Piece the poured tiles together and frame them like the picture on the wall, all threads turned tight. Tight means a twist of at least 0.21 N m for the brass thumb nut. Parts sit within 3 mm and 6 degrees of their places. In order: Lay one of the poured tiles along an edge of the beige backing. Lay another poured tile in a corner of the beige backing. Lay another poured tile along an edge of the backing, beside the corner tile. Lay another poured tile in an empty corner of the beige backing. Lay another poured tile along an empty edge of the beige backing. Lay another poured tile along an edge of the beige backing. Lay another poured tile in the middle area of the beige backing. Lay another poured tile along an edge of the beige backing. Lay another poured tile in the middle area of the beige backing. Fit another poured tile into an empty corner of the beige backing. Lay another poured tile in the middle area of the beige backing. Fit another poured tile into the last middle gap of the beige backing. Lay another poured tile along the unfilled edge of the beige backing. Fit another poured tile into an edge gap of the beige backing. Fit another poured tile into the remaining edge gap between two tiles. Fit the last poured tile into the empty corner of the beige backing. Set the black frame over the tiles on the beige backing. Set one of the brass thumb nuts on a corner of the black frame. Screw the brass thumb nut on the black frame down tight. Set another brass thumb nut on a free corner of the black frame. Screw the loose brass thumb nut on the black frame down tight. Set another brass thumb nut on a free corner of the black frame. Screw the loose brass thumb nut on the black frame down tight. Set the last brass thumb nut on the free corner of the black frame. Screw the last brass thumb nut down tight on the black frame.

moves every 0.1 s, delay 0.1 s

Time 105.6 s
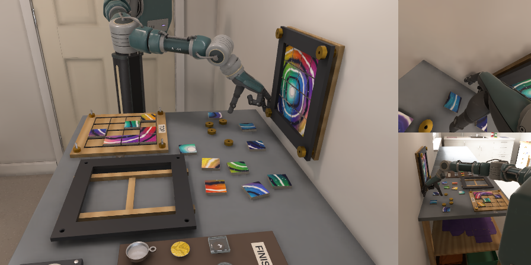C527 R543595481500600500600500508096t515488623i524605625m506607625r490540566l479539559e443541506

Rt500501500i500498500m500499500
R500509502500498500500t500506501i500493501m500493500
R500522502500495499500t500511501i500488500m500488500
R500530503500494500500t500515501m500488500
R500528502500497500500t500513500i500496498m500488500
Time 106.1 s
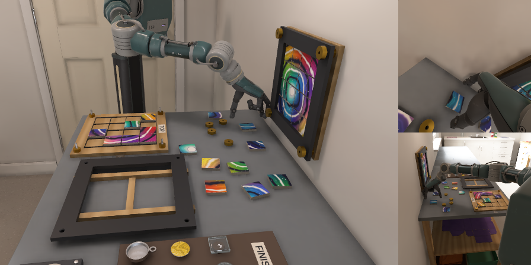C527 R543601481500600500599500513084t515496624i523593627m506598625r490540566l479539559e444543507

R500520502t500505500i500494499m500490500
R499514501t500505500m500495500
R500506501i500495500m500496500
R500502502t500507500i500500501m500499500
Rt500512500i500498501m500496500r500501498l500500498
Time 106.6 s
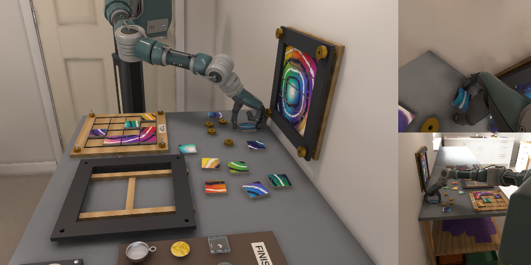C527 R543608481500600500599500514066t515506624i523586625m506586625r490540566l479539559e446548509

Rt501516499i500496500m500495499r500500497
Rt501518498i500493499m500493499l501500497
Rt501517498i500492499m500492499r500500497
Rt500515498i500491499m500491499r500500497l501501498
Rt500513498i499491499m500491499l500500498
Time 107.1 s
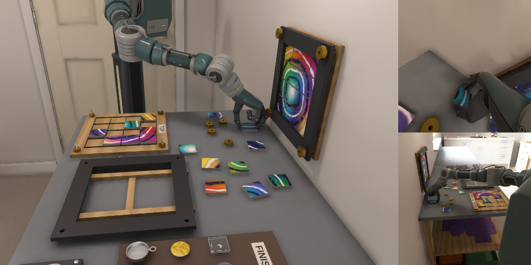C527 R543608481500600500599500514044t516521624i524580625m506580624r490540562l479539556e446548509

Rt500514498m500491499r500500497l500500498
Rt501515497i499492499m500491499l500500498
Rr500501497l500501498
Rl500501498
hold
R499497502500501500500r500501498l500501498e499496499
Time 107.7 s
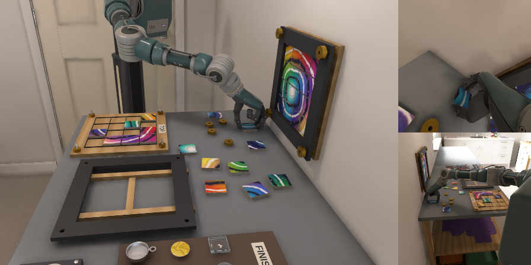C527 R543608481500600500599500514043t516521624i523579625m507579625r490541558l478541552e446548509

R498486502500504499500e492491495
R493471501500508499500e483483490
R481459500500514498500r500502499e465479486
R466460500500518498500
R452473500500520498500
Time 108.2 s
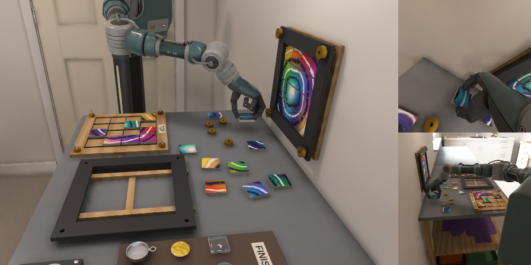C527 R539597481502600500600498500043t516521624i523579625m507579625r490542556l478542551e439542505

R444488499500520498500
R441497499500519498500
R440499499500519499500
R440499499500520499500
R440499499500520499500
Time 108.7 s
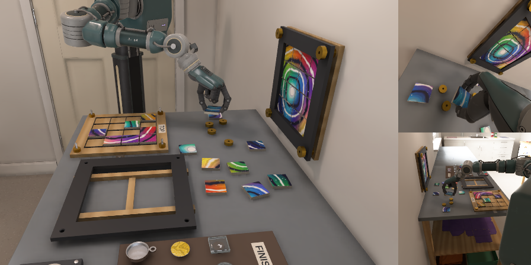C527 R510592479505600498594495467043t516521624i523579625m507579625r490543555l478542551e407535502

R440500499500520498500
R440500498500520499500
R440500498500520499500
R440500498499519499500
R440500499499519499500
